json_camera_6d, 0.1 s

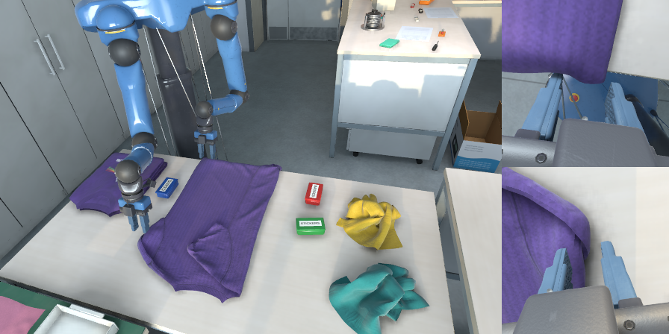R -386 211 1150, 2 89 46, -96 -11 25, 33. L -204 -53 1534, 0 89 45, -94 -15 30, 46. Base. Camera 1713, -8 -77 -63
{"right": {"position": [-0.386, 0.211, 1.150], "rotation": [-0.274, 0.449, -0.850, -0.962, -0.107, 0.253], "gripper": 0.033}, "left": {"position": [-0.204, -0.053, 1.534], "rotation": [-0.333, 0.426, -0.841, -0.943, -0.147, 0.298], "gripper": 0.046}, "base": [0.000, 0.000, 0.000]}

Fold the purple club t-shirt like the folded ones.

{"right": {"position": [-0.387, 0.222, 1.150], "rotation": [-0.274, 0.449, -0.851, -0.962, -0.106, 0.253], "gripper": 0.036}, "left": {"position": [-0.203, -0.051, 1.535], "rotation": [-0.332, 0.427, -0.841, -0.943, -0.147, 0.298], "gripper": 0.043}, "base": [0.000, 0.000, 0.000]}
